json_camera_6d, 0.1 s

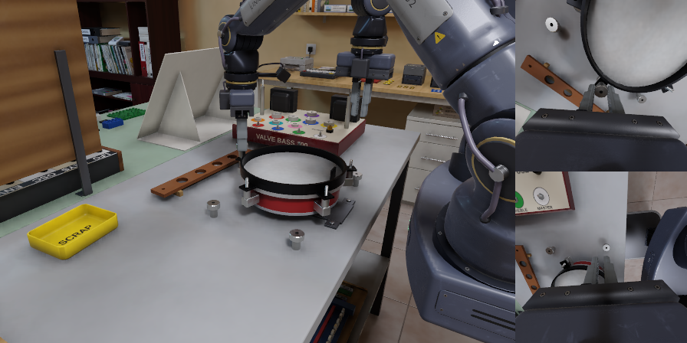R 225 -135 803, 0 92 40, 87 20 -46, 9. L -34 -62 791, -1 92 40, 7 40 -91, 23. Base. Camera 369, 1 -91 -40
{"right": {"position": [0.225, -0.135, 0.803], "rotation": [0.500, -0.344, 0.795, 0.866, 0.204, -0.456], "gripper": 0.009}, "left": {"position": [-0.034, -0.062, 0.791], "rotation": [0.998, -0.021, 0.062, 0.065, 0.403, -0.913], "gripper": 0.023}, "base": [0.000, 0.000, 0.000]}

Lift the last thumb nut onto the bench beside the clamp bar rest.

{"right": {"position": [0.225, -0.135, 0.803], "rotation": [0.500, -0.344, 0.795, 0.866, 0.203, -0.457], "gripper": 0.010}, "left": {"position": [-0.034, -0.063, 0.791], "rotation": [0.832, -0.221, 0.509, 0.555, 0.340, -0.759], "gripper": 0.014}, "base": [0.000, 0.000, 0.000]}
